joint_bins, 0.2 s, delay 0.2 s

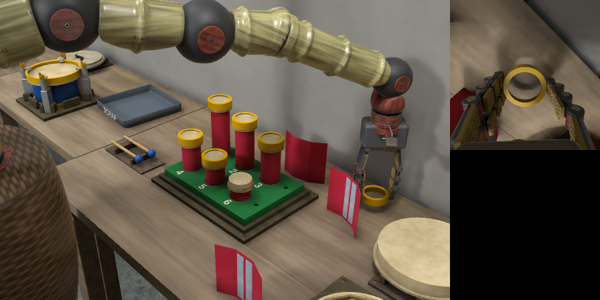R joints 17 80 12 23 0 65 -70, 839 -240 47, 0 0 -100, 80 -60 0, 60. Torso joints 405. Base. Camera 12 -890 732, 47 73 -50, 83 -55 -2

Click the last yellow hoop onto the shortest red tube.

127 92 146 154 128 118 127 99 128 128 128 128
